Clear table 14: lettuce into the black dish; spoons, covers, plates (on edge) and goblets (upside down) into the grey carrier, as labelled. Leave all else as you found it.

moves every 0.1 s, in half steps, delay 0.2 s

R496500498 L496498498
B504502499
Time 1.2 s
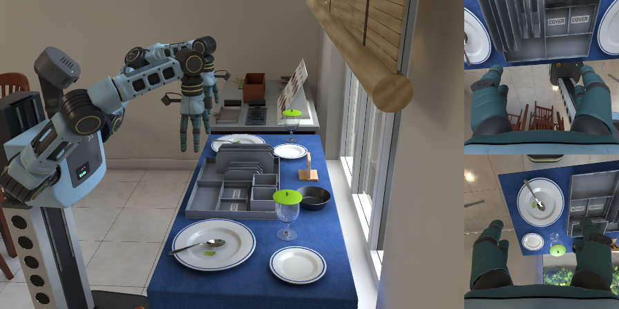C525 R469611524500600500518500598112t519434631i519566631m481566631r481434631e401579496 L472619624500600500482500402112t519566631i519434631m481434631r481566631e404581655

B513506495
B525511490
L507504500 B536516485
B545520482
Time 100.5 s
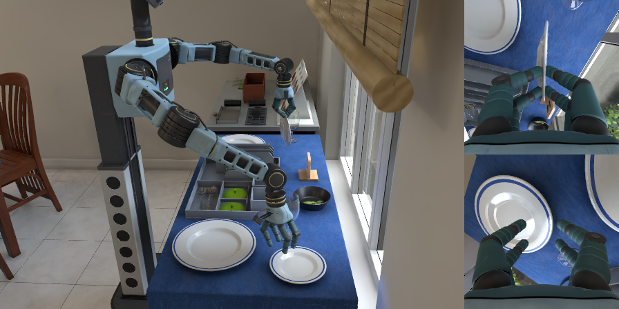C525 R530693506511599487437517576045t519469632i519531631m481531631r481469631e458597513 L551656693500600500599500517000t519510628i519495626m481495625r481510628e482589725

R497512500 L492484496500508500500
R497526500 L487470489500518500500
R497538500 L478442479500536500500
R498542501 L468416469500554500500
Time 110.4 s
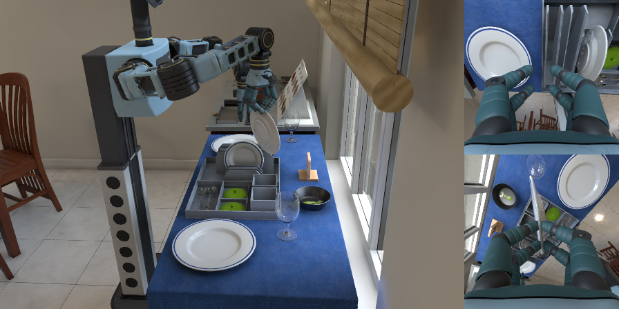C525 R516604569501600499414500449000t518491627i519506626m481508627r481494628e465563518 L508648671500600503490503401023t519520631i519480631m481480631r481520631e471585736

R452520661501434502500
R456540649501434502500
R460566631503434500500
R465594613503434500500i499489495
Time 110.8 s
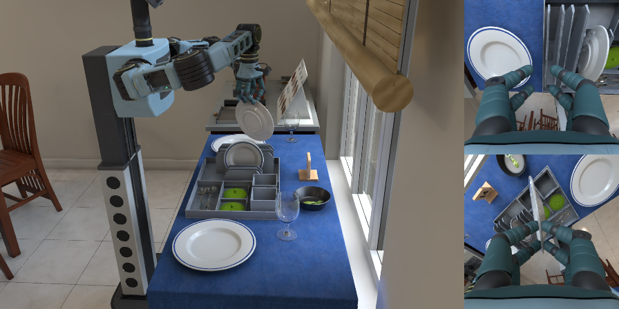C525 R509606595500600499436499423000t518491627i519506626m481508627r481494628e474562531 L508648671500600504490504401023t519520631i519480631m481480631r481520631e471585736

R469620595504436502500i499489495m499483491
R473638583503436500500i499489495m499483491
R479638567503444500500i499489495m499483491
R483626549503458500500i499489495m499483491
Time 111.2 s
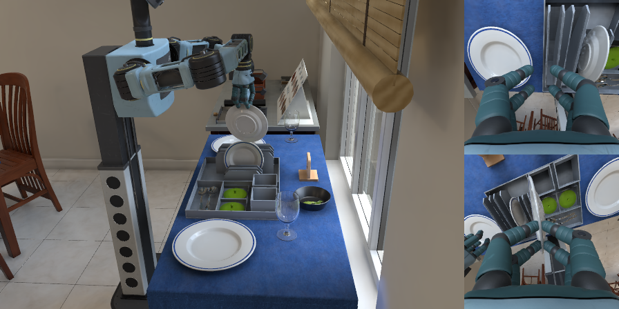C525 R505620612500600499466499406000t518491627i519506626m481509627r481494628e481569541 L508648671500600504490504401023t519520631i519480631m481480631r481520631e471585736

R488602531503472500500i499489495m499483491
R492574516i499489495m499483491
R492546506i499489495m499483491
Ri499489495m499483491
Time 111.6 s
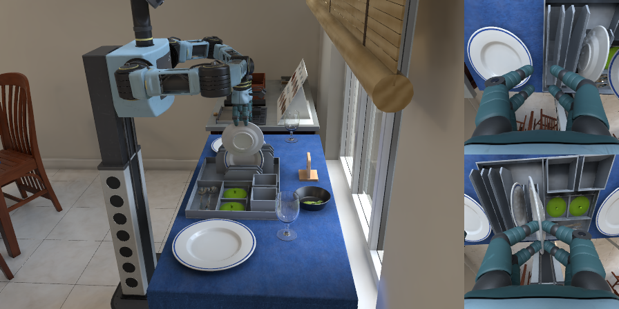C525 R503639620499600499488499401000t518491627i519506627m481509627r481494627e483577547 L508649671500600504490504401023t519520631i519480631m481480631r481520631e471585736

Ri499489495r499526480
Ri499489495
R499500498i499489495
Ri499489495m499483491r499526479
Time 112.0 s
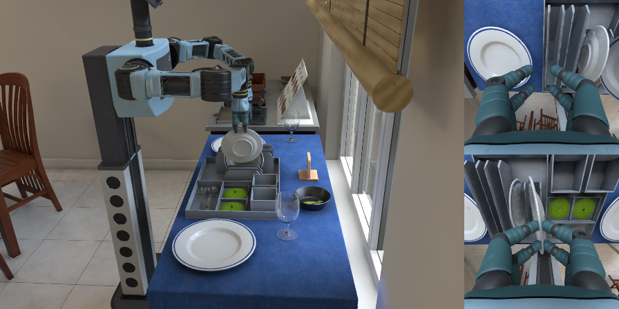C525 R502643621499600500490500400000t518491627i519506627m481509627r481494627e484578547 L508648671500600504490504401023t519520631i519480631m481480631r481520631e471585736

Ri499489495m499483491r499526479
Ri499489495m499483491r499526479
Ri499489495m499483491r499526480
R498498494i499489495m499483491r499526480 L497498495
Rt501510495i499489495m499482491r499526480
Ri499489495m499482491r499526480
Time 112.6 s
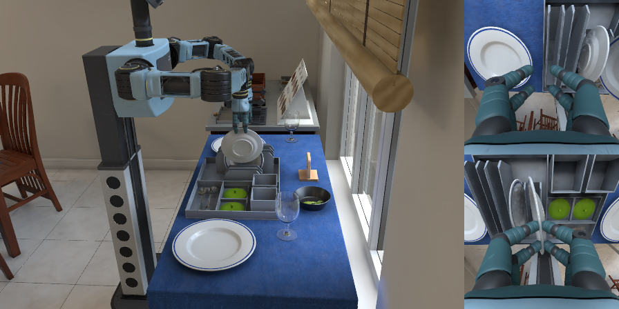C525 R502644621499600500490500400000t518491627i519506627m481509627r481495627e484579547 L508648671500600504490504401023t519520631i519480631m481480631r481520631e471585736

Ri499489495m499482491r499526480
Rt500510495i499488495m499483491
Ri499488494m499482491r499526479
Ri499488494m499482491r499526479
